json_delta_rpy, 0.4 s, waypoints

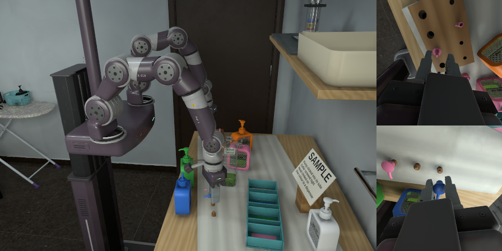R 448 -222 94, 1 0 -100, 47 -89 0, 24. L 373 331 136, 7 17 -98, 92 -38 0, 30. Base. Camera 518 -1069 742, -16 90 -40, 99 17 -3

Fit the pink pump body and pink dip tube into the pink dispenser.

{"right": {"position": {"x": -68.7, "y": 21.8, "z": 96.5}, "rotation": {"roll": 0.0, "pitch": 0.5, "yaw": -0.6}, "grip": 0.00}, "left": {"position": {"x": 0.0, "y": 0.2, "z": 0.0}}}
